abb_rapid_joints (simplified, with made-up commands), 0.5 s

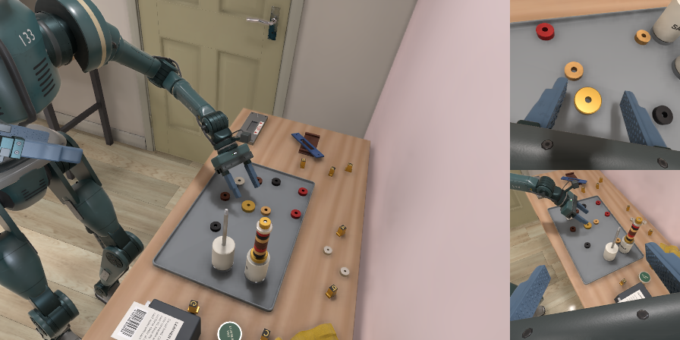R joints 58 46 -24 131 -86 79 -14, 378 -88 429, 31 77 -56, 94 -17 28, 110. L joints 0 53 -16 106 -135 38 8, 500 325 76, 72 -24 -66, -31 -95 1, 62. Torso joints 415. Base. Camera 804 -300 758, -31 69 -66, 86 49 10
T_ROB_R: MoveAbsJ [58.1,46.4,-24.0,131.2,-86.0,79.0,-13.8], v10, fine, tool0;
T_ROB_R: g_MoveTo 110.0;
T_ROB_L: MoveAbsJ [-0.1,53.4,-16.2,106.1,-134.8,38.3,7.5], v10, fine, tool0;
T_ROB_L: g_MoveTo 61.7;
Set_torso [415.0];
Set_base [0.0,0.0,0.0];

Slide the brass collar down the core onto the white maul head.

T_ROB_L: MoveAbsJ [-0.2,51.8,-15.9,105.7,-137.7,39.2,9.1], v20, fine, tool0;
